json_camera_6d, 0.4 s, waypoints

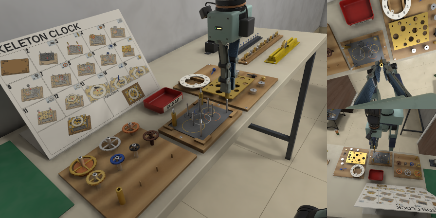R 165 -66 630, 11 84 53, 66 -46 59, 10. Base. Camera 396, -11 -84 -53
{"arm": {"position": [0.165, -0.066, 0.630], "rotation": [-0.741, -0.287, 0.608, 0.663, -0.459, 0.591], "gripper": 0.010}, "base": [0.000, 0.000, 0.000]}

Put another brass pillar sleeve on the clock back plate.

{"arm": {"position": [0.169, -0.035, 0.649], "rotation": [-0.744, -0.287, 0.603, 0.661, -0.448, 0.602], "gripper": 0.008}, "base": [0.001, 0.000, 0.000]}
